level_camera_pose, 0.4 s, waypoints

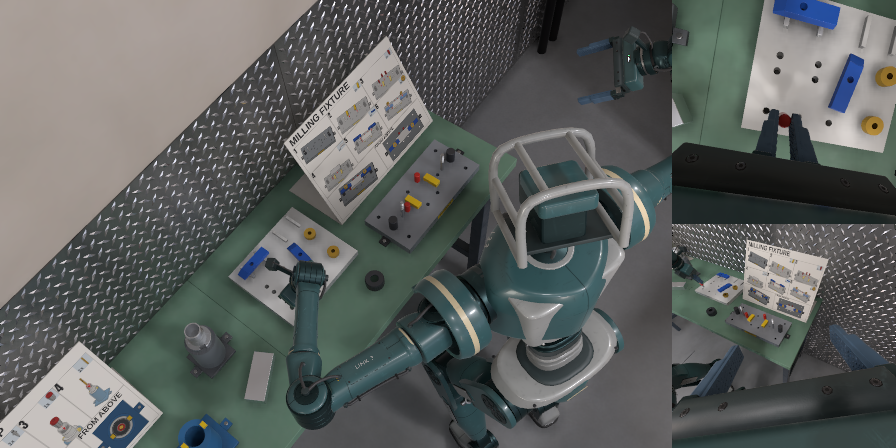R 407 1320 1079, -83 52 19, 10 -21 97, 110. L -285 1635 728, -29 93 24, 64 0 77, 15. Base. Camera 1721, -10 87 48, 99 11 0
R602830520417552519510479597110 L429909432471593524564500577015 B500500500

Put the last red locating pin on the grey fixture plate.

L454906459476592530577500564008
